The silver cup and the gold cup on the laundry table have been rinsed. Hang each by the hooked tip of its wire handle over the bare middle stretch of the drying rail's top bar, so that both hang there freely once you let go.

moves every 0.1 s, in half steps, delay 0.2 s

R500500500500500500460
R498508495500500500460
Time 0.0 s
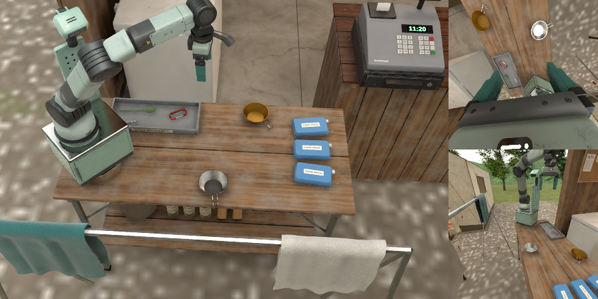C553 R484769531501600501486501401094e411731500

R494522487500500500460
R490544475499502502460
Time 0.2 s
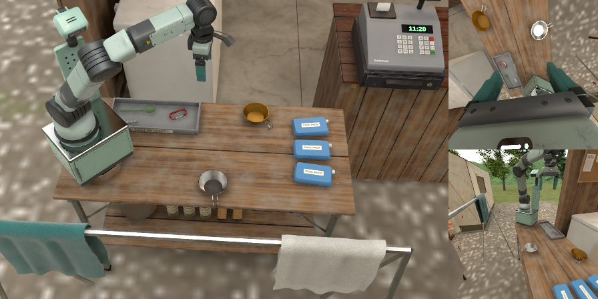C553 R484769531501600501486501401094e411731500

R487564465498504506460
R483578458495508507472
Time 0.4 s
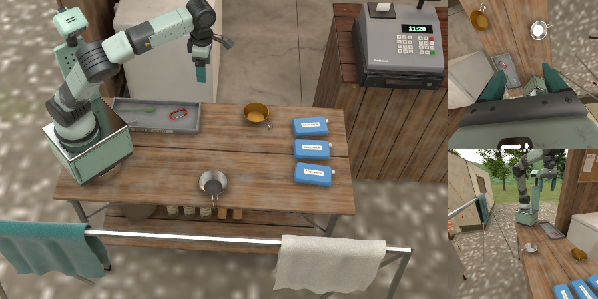C553 R483774528500600500485500401061e409730497

R480588450494512511500
R480592450495514507500
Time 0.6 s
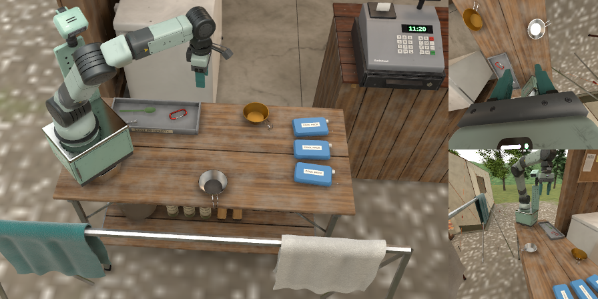C553 R481782524498600499483498402033e407731494

R484594451501514498500
R486592457507516492500
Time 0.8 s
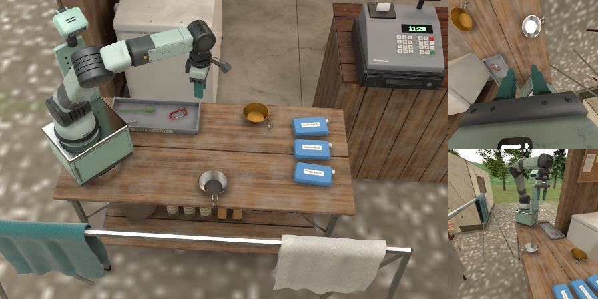C553 R479789520494600497479496402033e406731493

R488592457510518489500
R489594460513520488500
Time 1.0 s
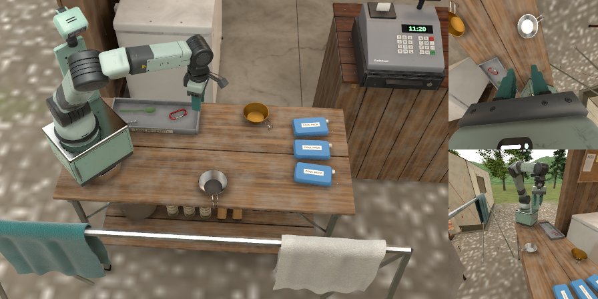C553 R477801514497600500472499404033e403731488

R489594460513522488500
R490594462515522488500
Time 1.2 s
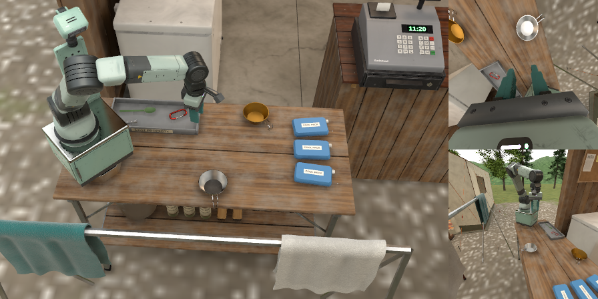C553 R476812510502600504465504406033e400732483

R492594463517524487500
R493598466518526485500
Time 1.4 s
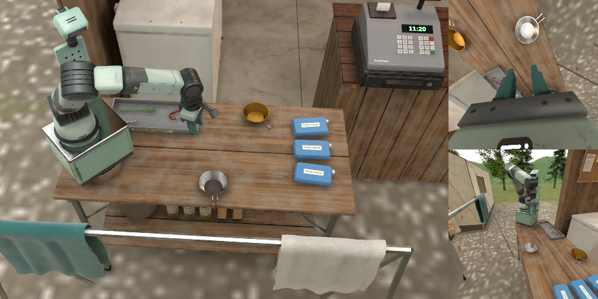C553 R475821506506599509458511410033e398734479

R496594469516528487500
R498598470516528487500
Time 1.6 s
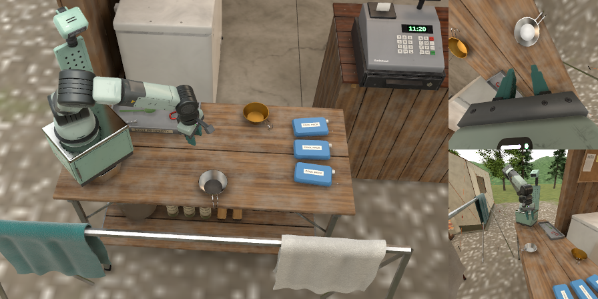C553 R475829503511599514452517414033e398735476

R500598470514530484500
R501598475513530488500
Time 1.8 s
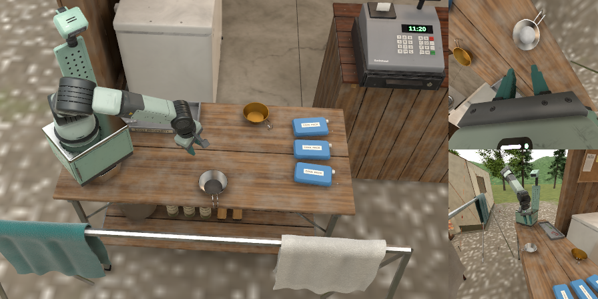C553 R474842499518596519443526422033e398740470

R502602477512530491500
R506600483510524495500
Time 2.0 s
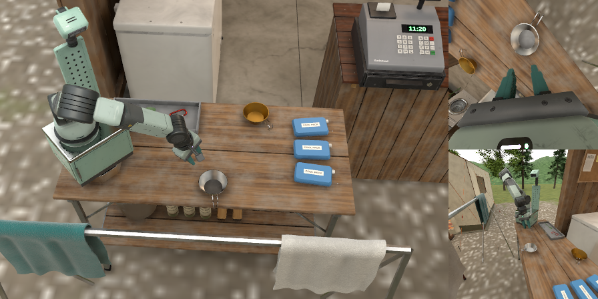C553 R474853496525594521436533430033e400744466

R507600486509520499500
R509594493506516500500
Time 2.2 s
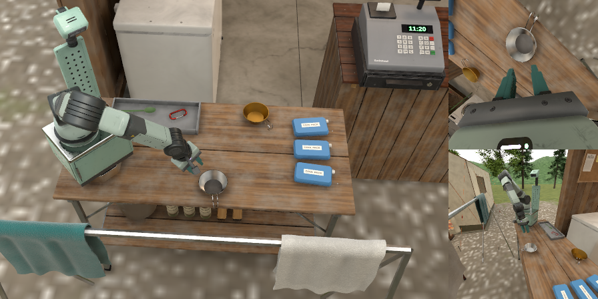C553 R475863494529593522431537438033e405749465

R511582500
R510558502
